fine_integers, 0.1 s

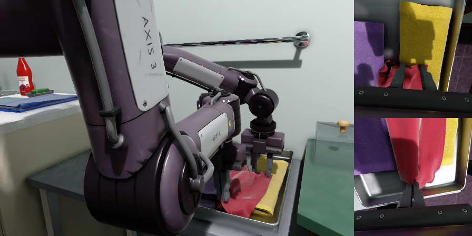R 405 -20 774, 3 -10 -99, 44 -89 10, 3. L 609 35 753, 7 5 -100, 45 -89 -1, 30. Base. Camera 21 -429 1104, 53 81 -25, 83 -55 -4
40531,-2036,77420,29624,6841,104,264,60908,3464,75282,-30234,-7137,-1316,3021,0,0,0

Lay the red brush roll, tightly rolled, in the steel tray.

40540,-2041,77423,29617,6835,105,0,60926,3450,75231,-30240,-7137,-1321,2621,-2,-1,-4
